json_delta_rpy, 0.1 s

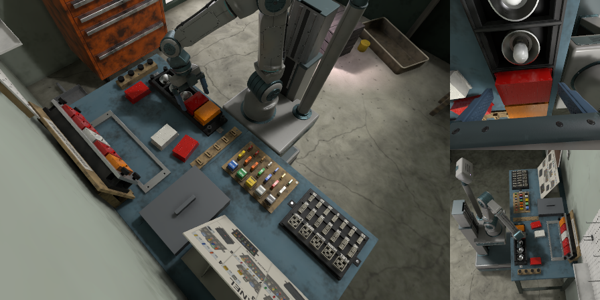R 311 -144 67, -1 41 -91, -100 -1 0, 108. Base. Camera 713 377 873, -36 -30 -88, -71 70 5

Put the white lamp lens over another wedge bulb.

{"arm": {"position": {"x": 17.9, "y": 2.7, "z": 11.0}, "rotation": {"roll": -2.5, "pitch": -0.4, "yaw": 0.4}}}
